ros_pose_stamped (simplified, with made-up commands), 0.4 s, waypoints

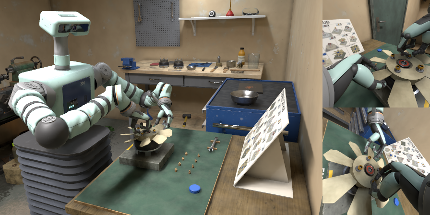R 431 -37 138, 0 -1 -100, 74 68 -1, 4, tips 14 27 90, 15 50 93, 6 37 53. L 463 74 120, -26 -59 -76, -92 40 0, 20, tips 13 -16 105, 13 -62 106, 5 -36 61. Base. Camera 885 -912 583, -37 87 -32, 93 37 -4
right_pose: {position: {x: 0.4306, y: -0.0366, z: 0.1382}, orientation: {x: 0.402, y: 0.915, z: -0.008, w: 0.001}}
right_gripper: {position: 0.0039}
right_thumb: {thumb_x: 0.0144, thumb_y: 0.0273, thumb_z: 0.0904}
right_index: {index_x: 0.0149, index_y: 0.0504, index_z: 0.0925}
right_middle: {middle_x: 0.0055, middle_y: 0.0372, middle_z: 0.0529}
left_pose: {position: {x: 0.4632, y: 0.0742, z: 0.1204}, orientation: {x: 0.515, y: -0.785, z: 0.188, w: 0.287}}
left_gripper: {position: 0.0202}
left_thumb: {thumb_x: 0.0129, thumb_y: -0.0161, thumb_z: 0.1047}
left_index: {index_x: 0.0127, index_y: -0.0617, index_z: 0.1059}
left_middle: {middle_x: 0.0051, middle_y: -0.0361, middle_z: 0.0609}
base: {forward: 0.0000, left: 0.0000, turn_left: 0.000}

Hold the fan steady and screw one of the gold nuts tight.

right_pose: {position: {x: 0.4317, y: -0.0352, z: 0.1375}, orientation: {x: -0.026, y: 1.000, z: -0.003, w: 0.001}}
right_gripper: {position: 0.0054}
right_thumb: {thumb_x: 0.0145, thumb_y: 0.0267, thumb_z: 0.0905}
right_index: {index_x: 0.0148, index_y: 0.0528, index_z: 0.0916}
right_middle: {middle_x: 0.0055, middle_y: 0.0370, middle_z: 0.0587}
left_pose: {position: {x: 0.4632, y: 0.0745, z: 0.1204}, orientation: {x: 0.515, y: -0.785, z: 0.189, w: 0.287}}
left_gripper: {position: 0.0188}
left_thumb: {thumb_x: 0.0133, thumb_y: -0.0161, thumb_z: 0.1046}
left_index: {index_x: 0.0128, index_y: -0.0593, index_z: 0.1056}
left_middle: {middle_x: 0.0051, middle_y: -0.0362, middle_z: 0.0611}
